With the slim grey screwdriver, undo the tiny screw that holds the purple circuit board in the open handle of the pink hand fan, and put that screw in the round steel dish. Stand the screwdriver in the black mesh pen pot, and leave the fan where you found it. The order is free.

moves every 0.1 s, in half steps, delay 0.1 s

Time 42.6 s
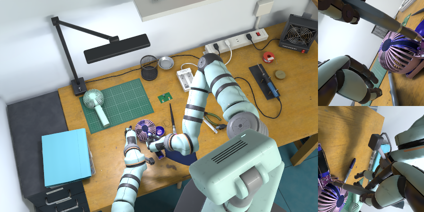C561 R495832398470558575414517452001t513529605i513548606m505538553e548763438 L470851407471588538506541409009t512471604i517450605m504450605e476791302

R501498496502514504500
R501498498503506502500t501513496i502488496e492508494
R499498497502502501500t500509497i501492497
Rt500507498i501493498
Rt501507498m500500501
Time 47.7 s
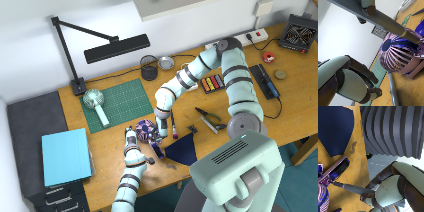C561 R495834400441579486544518412001t513530604i513550606m506538552e562746442 L470851407471588538506541409009t512471604i517450605m504450605e476791302

R499500502500464493500
R499500502500464490500
R496500502500464490500
R497500501500464493500
R497500501500464493500
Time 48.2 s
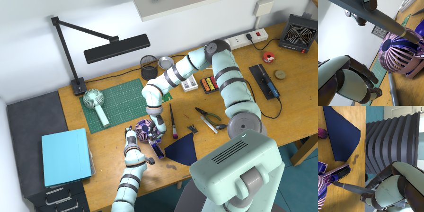C561 R495834400455583467572512432001t513530604i513550606m506538552e552748440 L470851407471588538506541409009t512471604i517450605m504450605e476791302

R497500501501462491500
R497500501501462491500
R496500499498464492500
R496500499498464492500
R497500501501464491500
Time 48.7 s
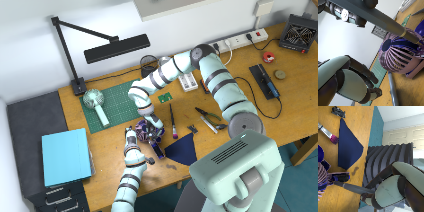C561 R495834401475585453592505461001t513530604i513550606m506538552e540749436 L470851407471588538506541409009t512471604i517450605m504450605e476792302

R497500501501464491500
R497500498500464493500
R497502498500462493500
R497502498501462491500
R497500498501464491500t502512496i503484494
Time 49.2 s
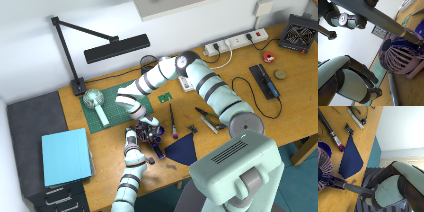C561 R495834401499585447600498495001t513530604i513550606m506538552e527749430 L470851407471588538506541409009t512471604i517450605m504450605e476792302

R497500498500464493500
R497502498500462493500
R497502498500462493500
R498500496500464493500
R499500497502470494500
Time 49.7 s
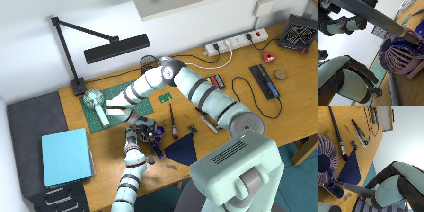C561 R494834401523584450595490529001t513530604i514550606m506538552e516749420 L470851407471588538506541409009t512471604i517450605m504450605e476791302

R499500497501480496500
R499496497501488498500
R502492497
R502486494
R502482494t500509498i501488496
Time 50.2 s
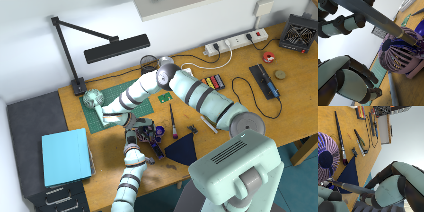C561 R494833400532583455590488541001t514530604i514549606m506538552e512749416 L470851407471588538506541409009t512471604i517450605m504450605e476792302

R502486494t500505499i500491497
Rm500500501
Rt500508498i501493498m500500502
hold
hold
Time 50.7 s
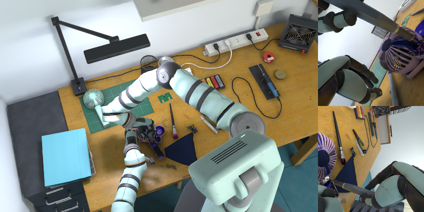C561 R494832400532583455590488542002t513528605i513549606m506537554e512747416 L470851407471588538506541409009t512471604i517450605m504450605e476792302

hold
hold
hold
R503494499501514503500
R504492498500530507500
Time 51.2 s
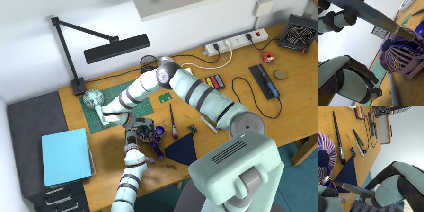C561 R494831400531583454591488540002t513528605i513549606m506538554e512747416 L470851407471588538506541409009t512471604i517450605m504450605e476792302

R508494498500548510500
R510496500501564513500i502491497
R510496500502572516500t501509497i502489496
R511496498500574517500t501510497i502488496m500500499
R511496495500574517500t501512496i502488495
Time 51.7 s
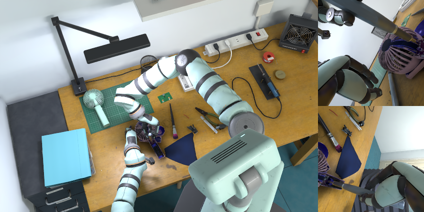C561 R495831400493586449599500487002t513528605i514549606m506538554e527747430 L470851407471588538506541409009t512471604i517450605m504450605e476792302

R509496494502574516500t501514496i502487495
R509496494502572516500t501515495i502486494e590492535
R507496493500572517500t502515495m500500499e586490527
R506496492500574517500e583492520
R507496493500574517500
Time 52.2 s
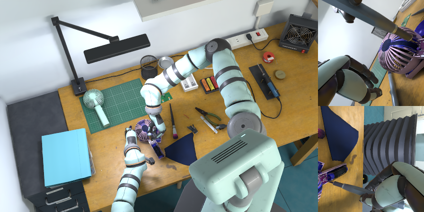C561 R495831400451582472566514426002t513528605i513548605m506538553e552746440 L470851407471588538506541409009t512471604i517450605m504450605e476792302

R507496490502572516500
R507498490503572517500
R502498489502566516500
R500496486500558514500e458452491 Le501500506
R500494486500556514500e434454487 Le501498503
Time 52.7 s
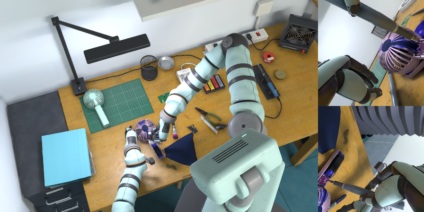C561 R495831399434574513504521402002t513529605i513548605m506538553e565741442 L470851407471588538506541409009t512471604i517450605m504450605e476792302

R500496490502564516500e457496492
R501498491503570517500e484544502
R504502493504572515500e486570503
R503502492504570515500e473582496
R500502490503566514500e466586489
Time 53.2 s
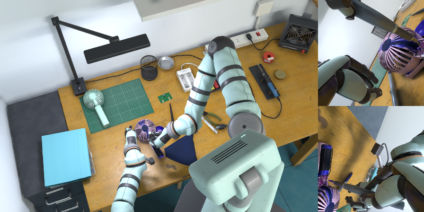C561 R495831399446564555442519421002t513529605i513548605m506538553e555744441 L470851407471588538506541409009t512471604i517450605m504450605e476791302

R497502491503558514500e470586484
R496502492502548511500e478576483
R497502493502536508500e487562484
R500500493503522507500
R502498494501512506500
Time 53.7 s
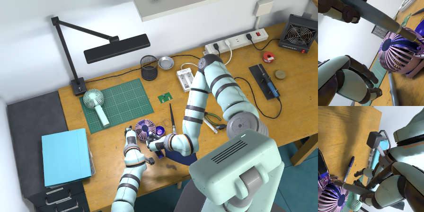C561 R495833399471559575412513455002t513529605i513548605m506538553e548764437 L470851407471588538506541409009t512471604i517450605m504450605e476791302

R501498498501506503500t501511497i502490497
Rt500507498i501494498
Ri501493498m500500501
R501496496
Rm500500502
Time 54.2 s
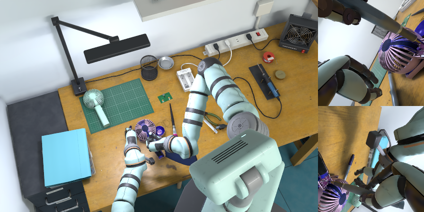C561 R495833399473558576410512459002t513528605i513549606m506538553e548767437 L470851407471588538506541409009t512471604i517450605m504450605e476791302

hold
hold
hold
hold
hold
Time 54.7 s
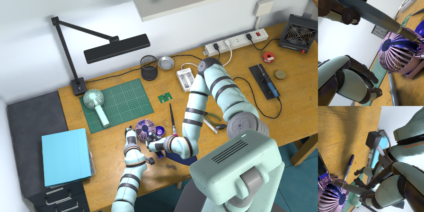C561 R495833399473558576410512459002t513528605i513549606m506538555e548768436 L470851407471588538506541409009t512471604i517450605m504450605e476791302

hold
hold
hold
hold
hold
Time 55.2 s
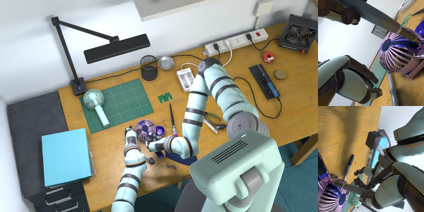C561 R495833399473558576410512459002t513528605i513549606m506538555e548768436 L470851407471588538506541409009t512471604i517450605m504450605e476791302

hold
hold
R499502497503502499500
R498506499504502501500
R498504499
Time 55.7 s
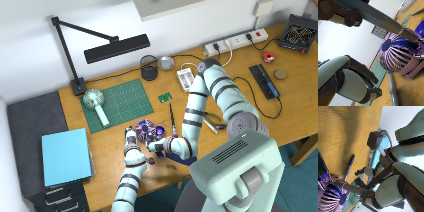C561 R495833399474558577410513459002t513528605i513549606m506538555e548768436 L470851407471588538506541409009t512471604i517450605m504450605e476791302

R501502498
R501502498
R501502498
R501502498501500498500
Rt502509497i501491497
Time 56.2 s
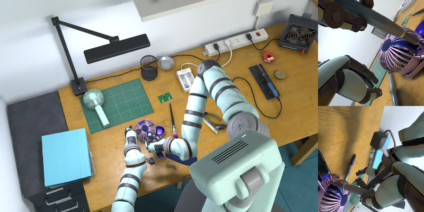C561 R495835399473557578409513460002t512529605i513549606m506538555e548770436 L470851407471588538506541409009t512471604i517450605m504450605e476791302

Rt503510497i502490497m500500499
Rt503512496i502488496
Rt503513496i502487495
Rt503514496i503486495m500500499
Rt503514495i503485494
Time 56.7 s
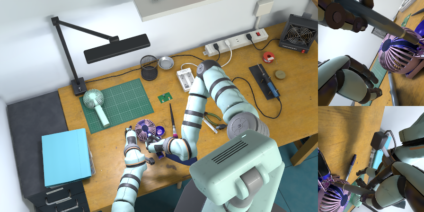C561 R495835399474557578410513460001t512529604i513549606m506538554e547770436 L470851407471588538506541409009t512471604i517450605m504450605e476791302

hold
hold
R503500502499492497500
R503500502499484497500
R503500502499476494500e499456512
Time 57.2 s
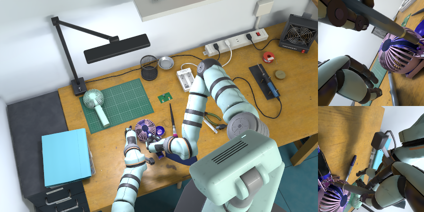C561 R495835399471557577411514456001t512529604i515549606m506538553e548768436 L470851407471588538506541409009t512471604i517450605m504450605e476791302

R506500502498468492500
R505500503500464490500
R505500503500464490500
R505500503498464492500
R505500503498462492500e510448507
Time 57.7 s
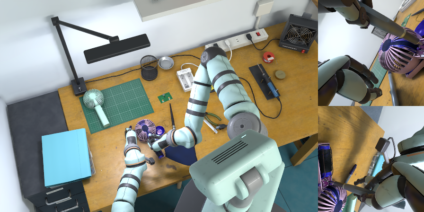C561 R495835399452560564430519431001t512529604i514549606m506538553e550756439 L470851407471588538506541409009t512471604i517450605m504450605e476791302

R504500505500462490500
R502500504498464489500e527468506
R502500504498464489500t504515495i501486495
R504500505500464490500
R502500504498464492500
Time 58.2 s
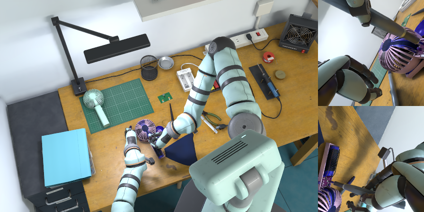C561 R495835399438565544460522411001t512529604i513549606m506538553e555744441 L470851407471588538506541409009t512471604i517450605m504450605e476791302

R501498503498464492500
R501498503498464492500
R501500503498464492500
R502500504500464490500
R501498506500464490500
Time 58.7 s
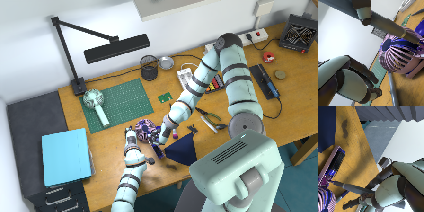C561 R495835399432570520494523403001t513530604i513550606m506538553e560741442 L470851407471588538506541409009t512471604i517450605m504450605e476791302

R501498503500462490500
R501500503498464492500
R501500503498464492500
R501500503498464492500
R498500503500464493500
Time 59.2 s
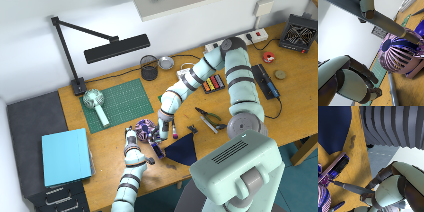C561 R495834400435576496530521407001t513530604i513550606m506538553e565746442 L470851407471588538506541409009t512471604i517450605m504450605e476791302

R498500503501464491500
R498500503500464490500
R497500501498464492500
R497500501498464492500t503513495
R498500503501462491500
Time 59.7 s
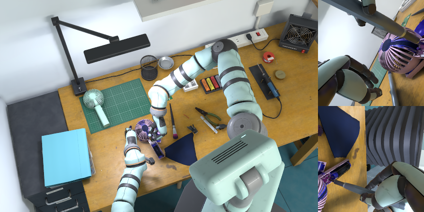C561 R495834400446580474561516423001t513530604i513550606m506538553e558748442 L470851407471588538506541409009t512471604i517450605m504450605e476791302

R499500502501462491500
R497500501501464491500
R497500501498464492500
R497500501498464492500
R497500501501464491500t502513496
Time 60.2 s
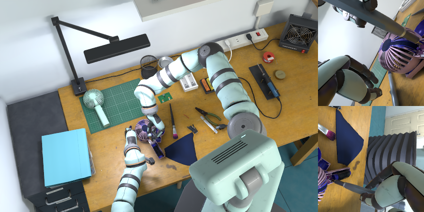C561 R495834401465583457585510448001t514530604i513550606m506538553e546749439 L470851407471588538506541409009t512471604i517450605m504450605e476791302

R496500499501462491500
R497500498501462491500
R498500499500464493500
R497500501500464493500
R498502499501464491500
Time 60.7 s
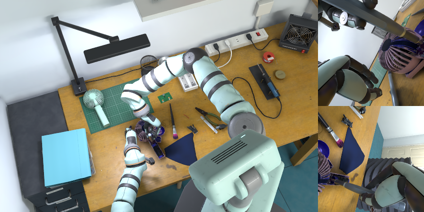C561 R495834401487585448598503480001t513530604i513550606m506538553e534750433 L470851407471588538506541409009t512471604i517450605m504450605e476791302

R497500498501462491500
R497500498501462491500
R497502498500464493500
R497502498500464493500t501513496i503484494
R498500496501462491500
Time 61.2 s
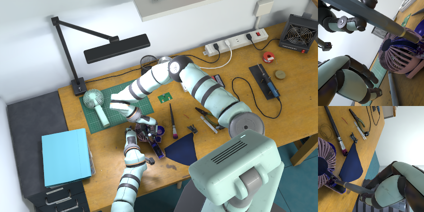C561 R494834401512584447599495515001t513530604i513550606m506538553e521750425 L470851407471588538506541409009t512471604i517450605m504450605e476791302

R499500497501464491500
R498502499499470494500
R499500497501478496500
R502496497
R502492497500496500500
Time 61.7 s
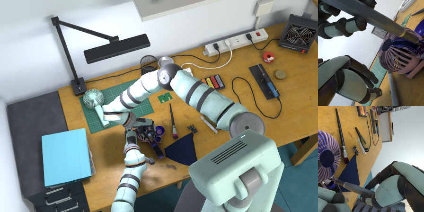C561 R494834400531583453591489540001t513529605i514549606m506538553e513750417 L470851407471588538506541409009t512471604i517450605m504450605e476791302

R501486496
R501482496t500510497i501489496
R502486494t500507498i501492497
Rm500500501
hold
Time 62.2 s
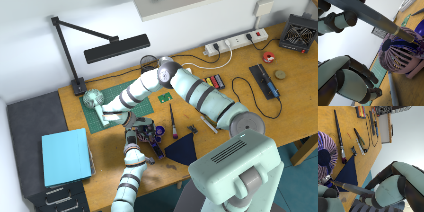C561 R494832400531582453591489541002t513528605i514549606m506538553e513748417 L470851407471588538506541409009t512471604i517450605m504450605e476791302

hold
hold
hold
hold
hold
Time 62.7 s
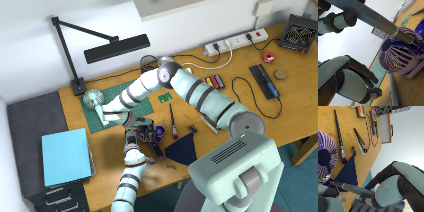C561 R494832400531582453591489541002t513528605i514549606m506538554e513748417 L470851407471588538506541409009t512471604i517450605m504450605e476791302

R502494497501514503500
R504492498503530507500
R507494500502548511500t501508498m500500501
R510496500502564516500t501510497i501491497
R512496501500570517500t501511496i501489496m500500499
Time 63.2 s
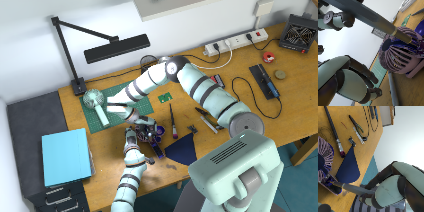C561 R494831400512585448599495514002t513528605i514549606m506537554e519748423 L470851407471588538506541409009t512471604i517450605m504450605e476791302

R510496500500572517500t501513496i501488496
R509496497502574516500t501514496i502487495e590498549
R509496494502574516500t502515495i503485494e588496541
R508496491500574517500e588496533
R510496492500574517500
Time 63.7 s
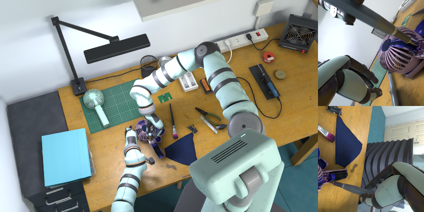C561 R495832400464584459585511448001t513529605i514549606m506538553e543748438 L470851407471588538506541409009t512471604i517450605m504450605e476791302

R509496494500574517500
R507498493500574517500
R507498490500574517500
R504498491502570516500
R501498491503558514500
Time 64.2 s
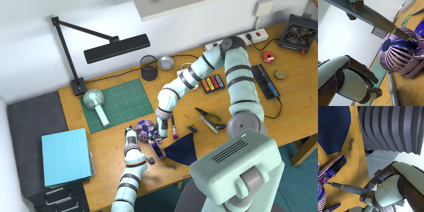C561 R495832400436577498528521406001t513529605i515549606m506538553e565745442 L470851407471588538506541409009t512471604i517450605m504450605e476791302

R502496487499544512500
R502494487498538511500e437446486 Le502498504
R501494488499542512500e438462484
R498496492503556514500e463506494 Le503502502
R500500493504568515500e489548505
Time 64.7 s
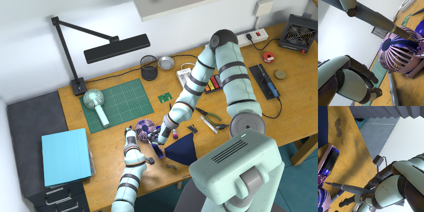C561 R494831398433569528481521404001t513529605i515549606m506538553e556735440 L470851407471588538506541409009t512471604i517450605m504450605e476791302

R502502494504572515500
R502500494504572515500
R498502492504568515500
R497502491503558514500
R498502492501548513500
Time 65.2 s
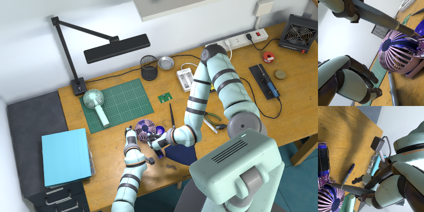C561 R495832399458560568424518437001t513529605i515549606m506538553e550753440 L470851407471588538506541409009t512471604i517450605m504450605e476792302

R497502493502538511500t504515495
R499500494503524507500e490544486
R501498496502514504500
Rt502512496i500488496
Rt502508498i500493498
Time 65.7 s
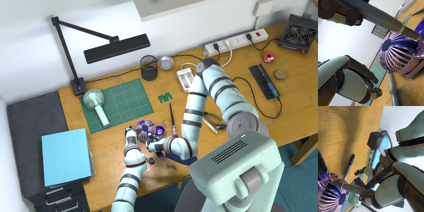C561 R495833399473557578410514459001t514529605i515549606m506538553e547768436 L470851407471588538506541409009t512471604i517450605m504450605e476792302

Rt502507498i500493498
Rt501507498m500500501
R501498498500502500500
R500498500501504498500
R498498499502504497500
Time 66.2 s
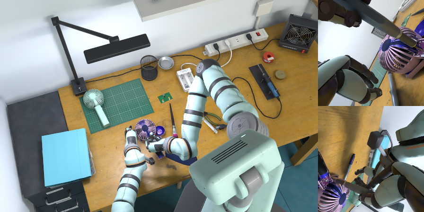C561 R495833399474557578409514460002t515529605i513550606m506537554e547769436 L470851407471588538506541409009t512471604i517450605m504450605e476792302

R498498499502504494500
R501498498502504494500
R501498498t499507498m500500501
hold
hold
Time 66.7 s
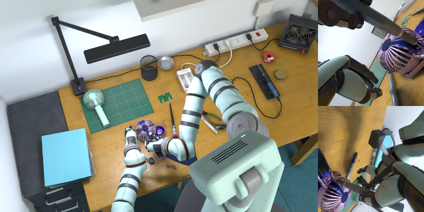C561 R495833399479557580409518463002t515529605i513550606m506537554e546769435 L470851407471588538506541409009t512471604i517450605m504450605e476792302

hold
R502496497503500499500
R501494496504500498500
hold
R501496498501502498500
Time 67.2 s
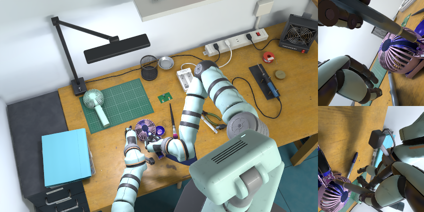C561 R495833399479556580409519463002t514529605i513550606m506537555e545770435 L470851407471588538506541409009t512471604i517450605m504450605e476792302

hold
Rt498507498
hold
hold
R499498497499498502500
